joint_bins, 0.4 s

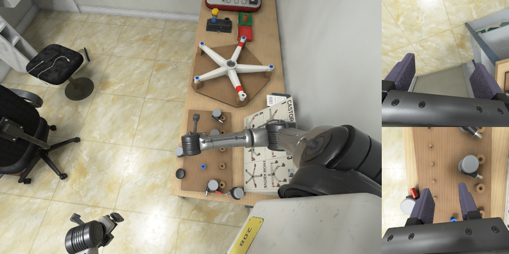R joints 3 34 -41 107 -2 -100 90, 353 -302 168, 16 -51 -85, -76 -61 22, 42. L joints 7 26 -31 102 26 -94 33, 393 217 168, 0 0 -100, 0 -100 0, 94. Torso joints 626. Base. Head -52 66. Camera 197 -47 952, 25 -32 -91, -79 -62 0

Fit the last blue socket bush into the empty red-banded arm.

103 135 124 133 186 183 98 114 128 128 128 128 128 128 128 255 128 128 128 128 128 128
